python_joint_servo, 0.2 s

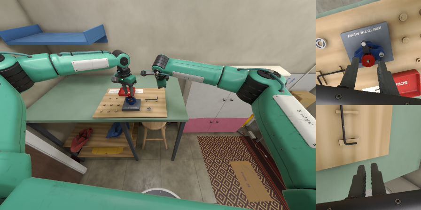R joints 95 9 -92 80 -113 76 147, 720 61 148, 50 6 -87, 82 28 49, 10. L joints 106 42 -108 91 102 -83 -152, 643 249 131, 0 0 -100, 31 95 0, 32. Torso joints 581. Camera 138 10 536, 71 8 -70, 11 -99 0
right.servo_j([1.656, 0.160, -1.614, 1.389, -1.968, 1.331, 2.563])
right.gripper.move(0.010)
left.servo_j([1.858, 0.727, -1.888, 1.583, 1.785, -1.444, -2.646])
left.gripper.move(0.032)
torso.move(0.581)

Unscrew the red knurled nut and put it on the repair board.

right.servo_j([1.657, 0.161, -1.613, 1.392, -1.967, 1.332, 2.564])
left.servo_j([1.837, 0.728, -1.891, 1.586, 1.768, -1.425, -2.638])
